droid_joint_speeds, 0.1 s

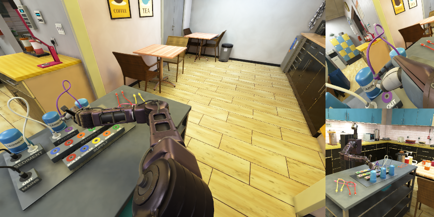R joints 40 71 -47 93 10 -40 147, 608 -435 114, 86 30 -41, 33 -94 1, 1, tips 14 30 104, 14 50 105, 6 38 53, -9 36 47, -18 35 43. Torso joints 632. Base. Head -78 37. Camera 68 -89 507, 16 -78 -60, -98 -20 0

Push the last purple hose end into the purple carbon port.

[-0.34, -0.17, 0.29, -0.15, -0.23, 0.13, 0.09, 1.00, 0.000, 0.000, 0.000, 0.000, 0.000, 0.000, 0.000, 0.000, 0.000, 0.000, 0.000, 0.000, 0.000, 0.000, 0.000, 0.017, 0.000, 0.000, 0.00, 0.00, 0.00]
